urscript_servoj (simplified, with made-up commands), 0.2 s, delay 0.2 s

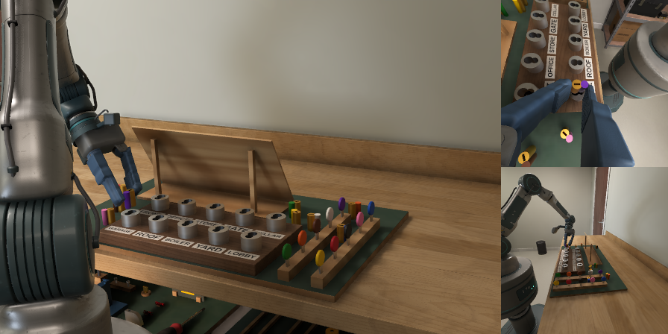R joints -60 33 99 -21 83 -24, 317 327 88, 4 -64 -77, -100 -6 0, 23. Torso joints 114. Camera -228 -723 498, 61 74 -30, 76 -65 -5
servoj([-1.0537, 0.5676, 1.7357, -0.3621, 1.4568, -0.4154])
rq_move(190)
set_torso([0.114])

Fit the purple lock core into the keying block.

servoj([-1.0503, 0.5858, 1.7315, -0.3516, 1.4528, -0.4221])
rq_move(207)
